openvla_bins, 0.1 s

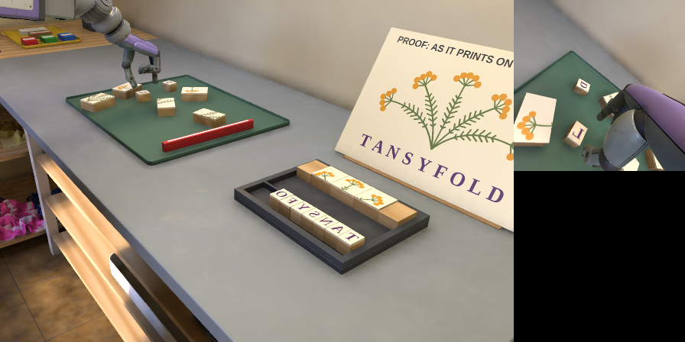R -291 -235 1269, -1 89 46, 82 -26 51, 23, tips 15 19 122, 15 76 123, 6 36 87, -8 32 78, -18 32 71. Base. Camera 443, 2 -89 -46

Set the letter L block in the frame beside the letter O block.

126 129 131 128 128 128 61 128 128 128 128 128 128 128 128 128 128 128 128 128 128 128 128 128 128
